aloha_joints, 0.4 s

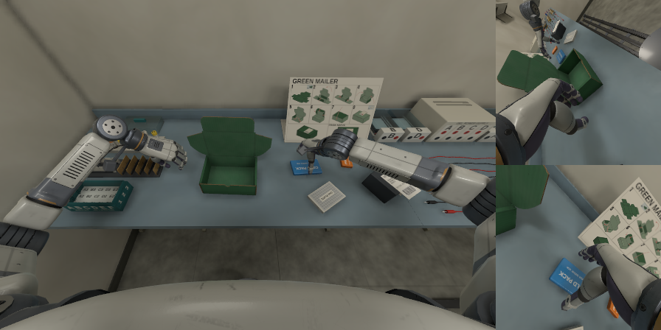R joints 62 55 -80 104 42 -54 50, 582 -235 86, 1 -1 -100, 98 17 1, 96, tips 15 -12 123, 21 106 124, 4 106 126, -12 107 122, -27 101 104. L joints 33 52 -28 97 90 -80 -72, 519 273 128, 20 -1 -98, 4 100 0, 33, tips 15 -23 124, 21 -71 125, 4 -71 125, -13 -72 121, -27 -73 109. Torso joints 731. Base. Head 0 52. Camera 125 1 636, 62 0 -79, 0 -100 0
[0.577, 0.905, -0.493, 1.692, 1.576, -1.391, -1.260, 0.34, 0.015, -0.023, 0.124, 0.021, -0.071, 0.125, 0.004, -0.071, 0.125, -0.013, -0.072, 0.121, -0.027, -0.073, 0.109, 1.075, 0.958, -1.389, 1.813, 0.739, -0.947, 0.877, 1.00, 0.015, -0.012, 0.123, 0.021, 0.106, 0.124, 0.004, 0.106, 0.126, -0.012, 0.107, 0.122, -0.027, 0.101, 0.104, 0.731, 0.000, 0.000, 0.000, -0.001, 0.906]

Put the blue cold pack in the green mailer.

[0.575, 0.906, -0.493, 1.692, 1.576, -1.390, -1.261, 0.35, 0.015, -0.023, 0.124, 0.022, -0.071, 0.125, 0.004, -0.072, 0.125, -0.013, -0.071, 0.121, -0.027, -0.074, 0.109, 1.056, 0.929, -1.384, 1.692, 0.729, -0.921, 0.914, 1.00, 0.015, -0.013, 0.123, 0.021, 0.106, 0.124, 0.004, 0.106, 0.126, -0.012, 0.107, 0.122, -0.028, 0.104, 0.102, 0.731, 0.000, 0.000, 0.000, -0.003, 0.907]
